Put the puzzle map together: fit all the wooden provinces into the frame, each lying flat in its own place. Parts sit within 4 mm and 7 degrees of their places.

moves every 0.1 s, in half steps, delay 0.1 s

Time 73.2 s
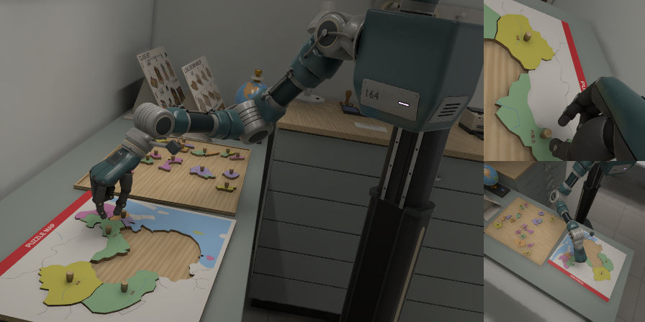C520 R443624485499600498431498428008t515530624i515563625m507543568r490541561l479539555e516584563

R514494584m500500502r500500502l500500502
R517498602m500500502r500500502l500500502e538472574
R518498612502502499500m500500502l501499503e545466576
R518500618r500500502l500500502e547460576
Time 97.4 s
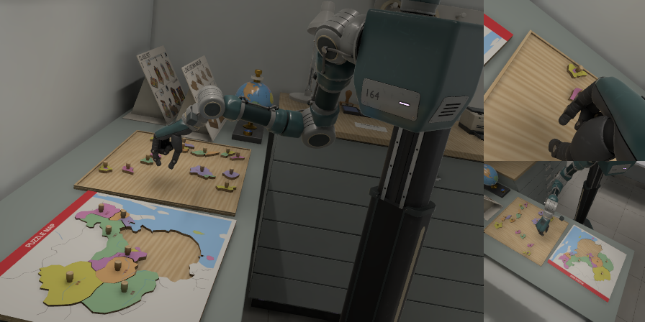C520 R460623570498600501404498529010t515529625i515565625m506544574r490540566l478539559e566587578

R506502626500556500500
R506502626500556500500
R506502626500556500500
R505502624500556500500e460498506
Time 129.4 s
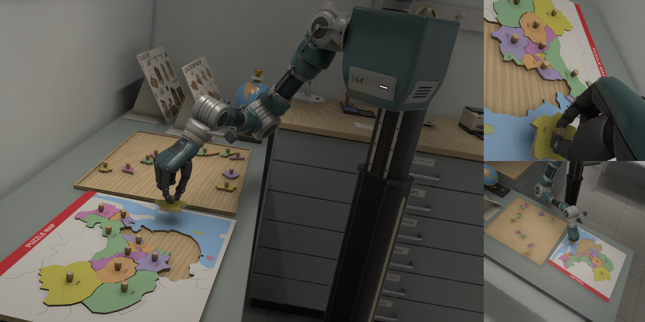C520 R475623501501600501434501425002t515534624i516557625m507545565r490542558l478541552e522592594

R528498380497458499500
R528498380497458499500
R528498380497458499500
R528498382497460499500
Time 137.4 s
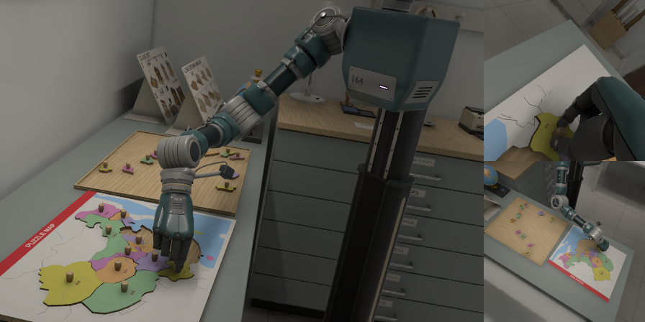C520 R485634454500600500516500401003t515534625i516559626m507544565r490542557l478541552e506582555

R503480501t500498500
R502468499t500495500i499505500m500500501r500499501l500500501
R501458502i499505500m500501503r500500503l500500503
R496462514500508500500t500497499m500500504r500500504
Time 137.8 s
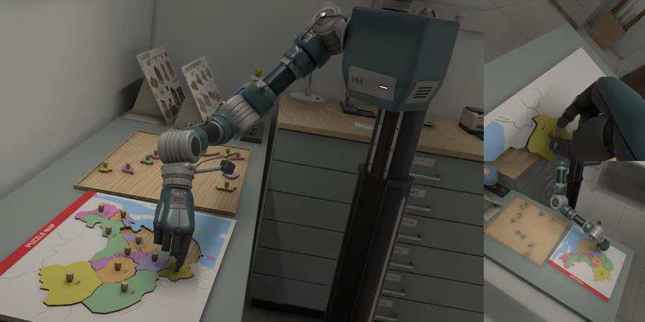C520 R485629454500600500516500401008t515530625i515562626m507544565r490542558l478541553e505581555

R491472530500518500500m499500504r500499503l501498505
R480486557501532502500m499500504r500500502l501498503
R468494579501546502500i500500499m500500502r500500502l501499503
R460500600500558500500m500500502r500500502
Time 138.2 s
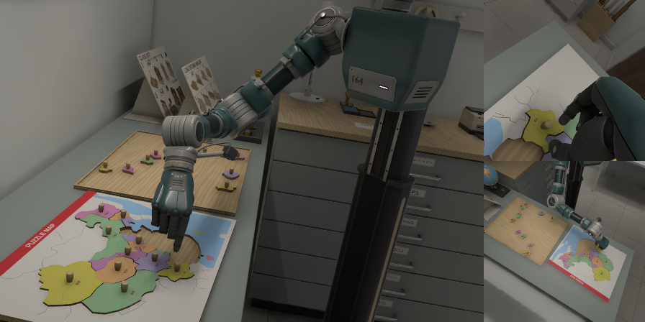C520 R481624463499600500498500400011t515528624i515565626m506544570r490541562l479539558e505583568

R455500610500566500500m500500502r500500502
R452500616501568502500r500500502l500500501
R452500614501568502500m500500502
R452502614501568502500r500499501e540514569
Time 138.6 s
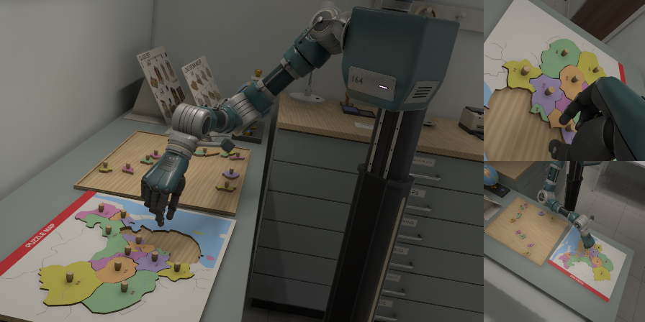C520 R471624487499600500452499412011t515528624i515565625m506544572r490541565l479539559e511586588

R454502615501570502500
R455500617502570499500m500499501r500499501
R452500616502568499500
R452502616503568501500
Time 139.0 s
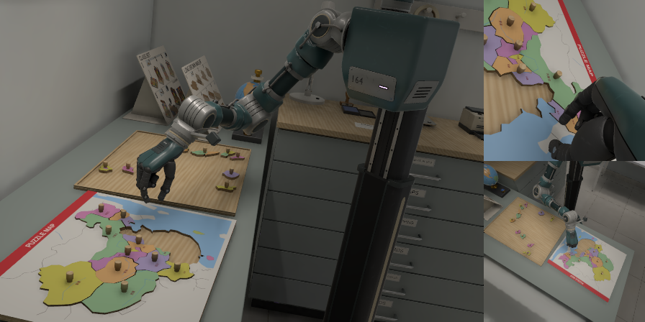C520 R460624512500600500415499447011t515528624i515565625m506544574r490540566l478539560e519589600

R452502616503568501500
R454500615501568502500
R454500615500570500500
R454502615502570499500
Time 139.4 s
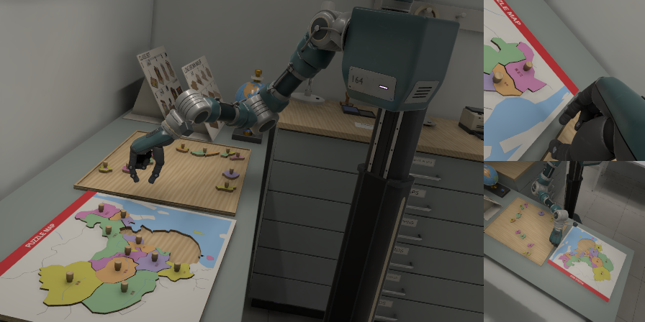C520 R449624537499600500400499495011t515528624i515565625m506543574r490540566l478539560e525590604

R454504615502568499500e501500497
R454502615502568499500e494498495
R456502614502568499500e486498490
R460506600500562500500
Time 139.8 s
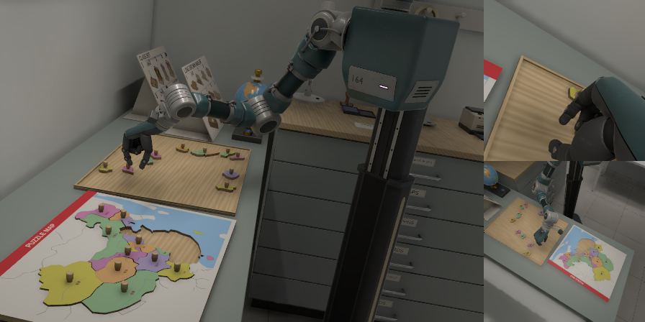C520 R438624562499600500410499544011t515528624i515565625m506543574r490540566l478539560e525590604

R467510584500552500500
R478514557502536499500
R490516535502522499500
R498510515
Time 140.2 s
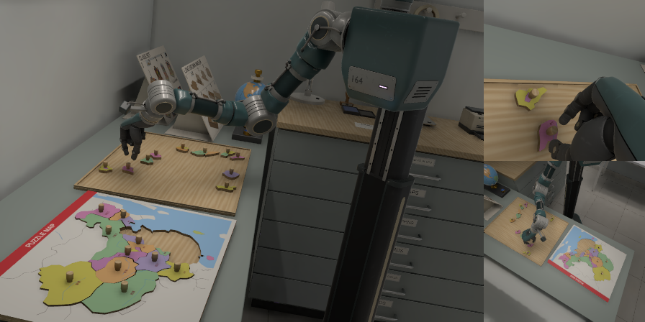C520 R431626579500600501430499572011t515528624i515565625m506543574r490540566l478539560e522590601

R501502504
hold
hold
R502508499498500501500
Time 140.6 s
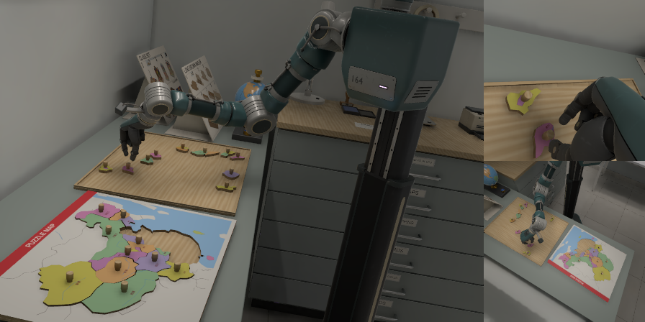C520 R431627580500600501432499573011t515528624i515565625m506543574r490540566l478539560e522590601

R501518502
R501528502
R500528500t500502500i500498500
R502520499t500504500i500496500
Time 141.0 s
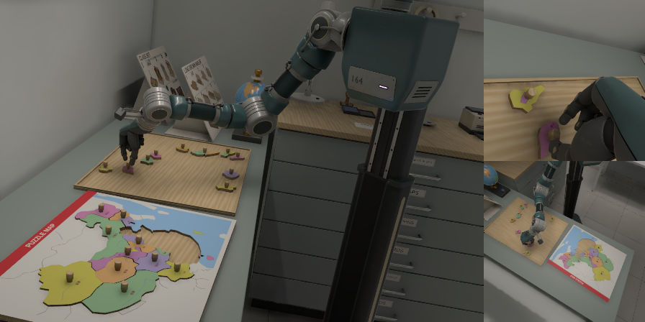C520 R430633580500600500432500573010t515529624i515565625m506543574r490540566l478539560e523590600

R504510499t500504500
R504504501t500504500i500496500
Rt500504500i500496500
Rt500504500i501496500
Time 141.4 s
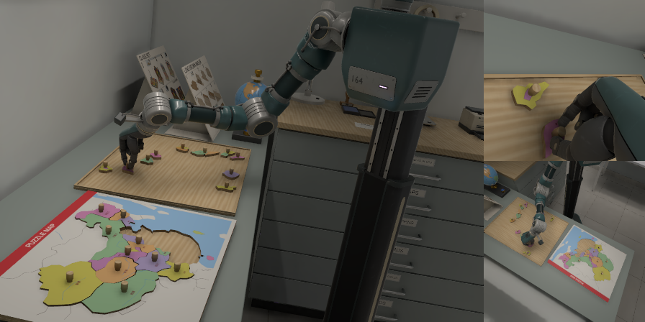C520 R431634580499600500432500573003t515534624i516560625m506543574r490540566l478539560e523591600

Rt500504500i501496500
Rt500502499i500497499
Rt501506498i501493498m500500497r500500497l501500498
hold
Rt501508498i501493498m500500497r500500497l501500497
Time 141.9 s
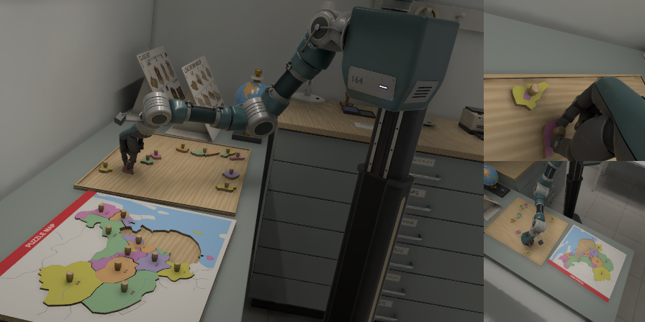C520 R431634580499600500432500573001t515535624i516558625m506543573r490540565l479539559e523591600

Rm500500497r500500497
Rm500500497l500500498
Rm500500497r500500497l500500498
R502496499
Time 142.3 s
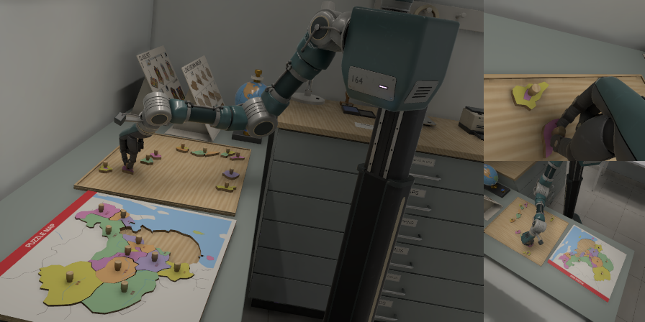C520 R431634580499600500432500573001t515535624i516558625m507543569r490540561l479539555e523591600

R502488499m500500497r500501497l501501498
R502478499
R502466499
R504456499m500501498r500501499l500501499
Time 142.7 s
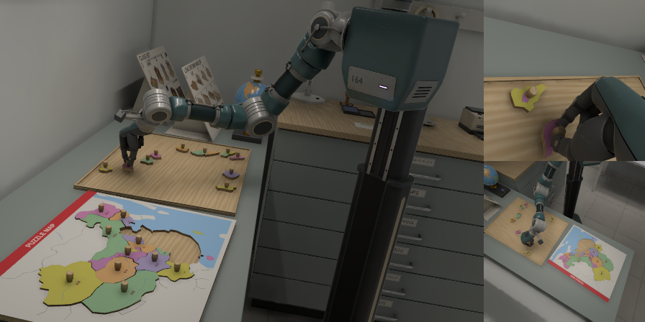C520 R430630580499600500432500573001t515535624i516558625m507544566r490541558l479540553e523590600

R506456492500494500500e490490514
R509466481499484498500
R514480464499468498500
R519492448500454500500
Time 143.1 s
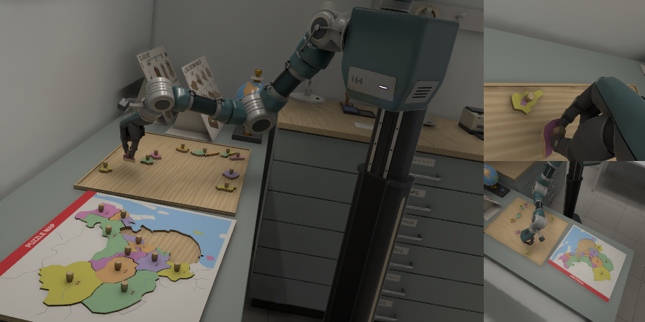C520 R432623576500600500423500564002t515535624i516558625m507545565r490541558l479541553e522589603

R523498434500444500500
R525498427498438501500
R527498425498436501500
R527498425500436500500e496482528
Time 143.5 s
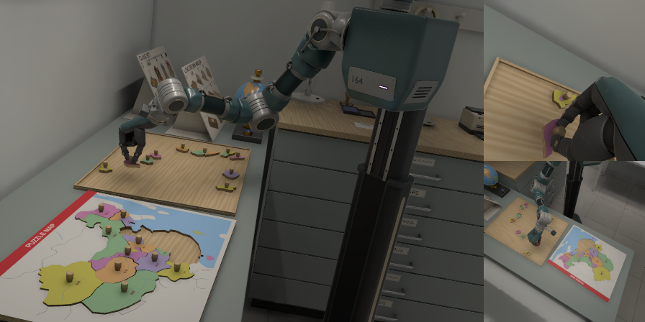C520 R437623561500600500403500525002t515535624i516558625m507545565r490541558l479541553e525588608

R529500424499434498500
R527500425497434499500
R526498423497434499500
R526496423500434500500
